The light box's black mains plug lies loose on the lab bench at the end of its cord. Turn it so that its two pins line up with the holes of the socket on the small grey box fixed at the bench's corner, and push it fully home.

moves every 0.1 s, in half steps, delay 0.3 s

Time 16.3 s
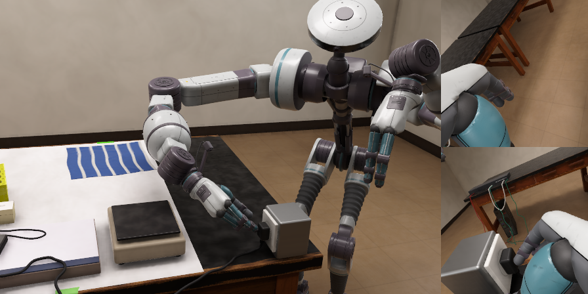C521 R525655518581558509512498401033t521521654i521595655m509554592e454608649 L592598485500600500547500589119t522514652i530370654m506370654e704600526

R437456484i499503500
R458436490
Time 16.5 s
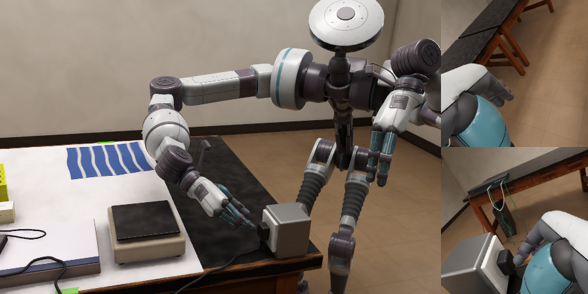C521 R521654517581558509512498401035t521519654i522594655m509554592e454608649 L593597486499600500546500589119t522514652i530370654m506370654e704600526

R475424493
R481420495
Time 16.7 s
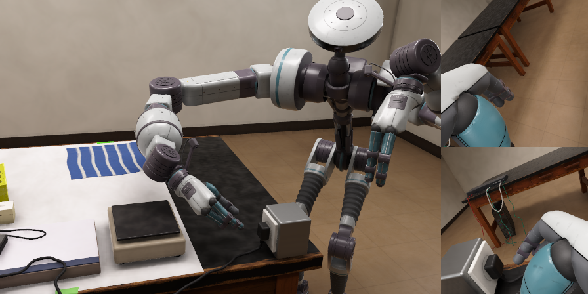C521 R515653516581558509512498401036t521518654i522595655m509554592e455607648 L593597486500600500547500589119t522514652i530370654m506370654e704600526

R485432496
R492448497
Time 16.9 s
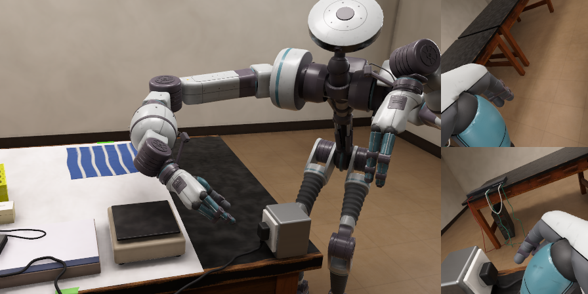C521 R508646514581557509513498401038t521518654i521597655m509554592e455605647 L593597485500600500547500589119t522514652i530370654m506370654e704600526

R496470499
R498486498
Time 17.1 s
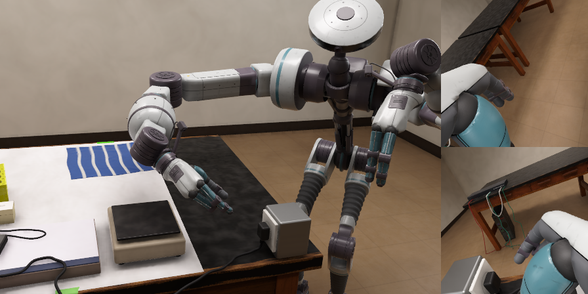C521 R507638514581558509513498401038t522518654i521597655m509554592e454601647 L593597486500600500547500589119t522514652i530370654m506370654e704600526

hold
hold
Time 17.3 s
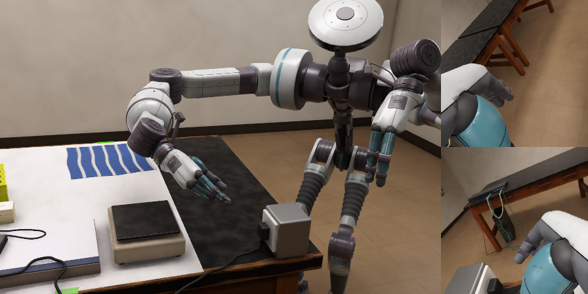C521 R505632514581558509513498401038t522518654i521597655m509554592e454598647 L593597486500600500547500589119t522514652i530370654m506370654e704600526

hold
hold
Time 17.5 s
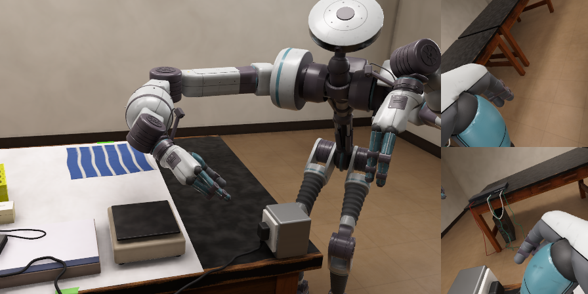C521 R505630513581558509513498401038t522518654i521597655m509554592e454597647 L593597486500600500547500589119t522514652i530370654m506370654e704600526

hold
hold
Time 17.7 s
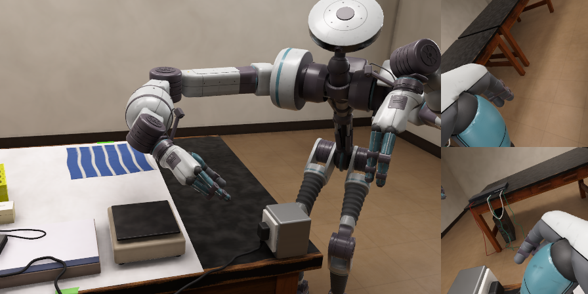C521 R505630513581558509513498401038t522518654i521597655m509554592e454597647 L593597486500600500547500589119t522514652i530370654m506370654e704600526

hold
hold
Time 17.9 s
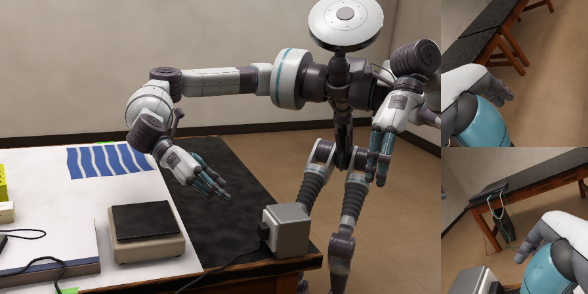C521 R505630513581558509513498401038t522518654i521597655m509554592e454597647 L593597486500600500547500589119t522514652i530370654m506370654e704600526

hold
hold
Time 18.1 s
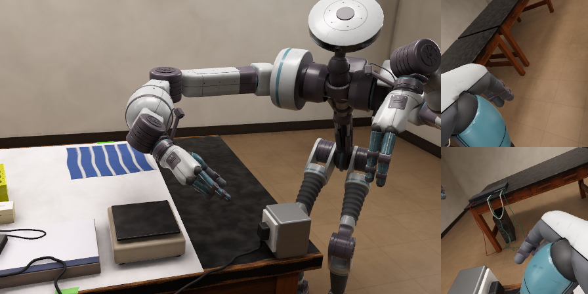C521 R505630513581558509513498401038t522518654i521597655m509554592e454597647 L593597486500600500547500589119t522514652i530370654m506370654e704600526

hold
hold
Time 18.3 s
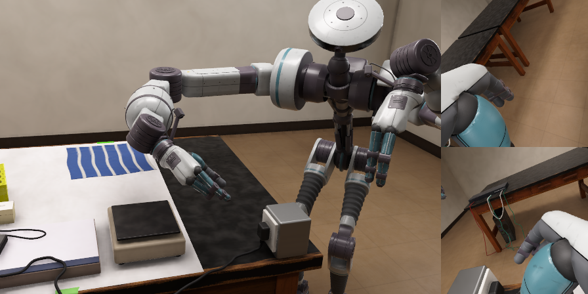C521 R505630513581558509513498401038t522518654i521597655m509554592e454597647 L593597486500600500547500589119t522514652i530370654m506370654e704600526

done
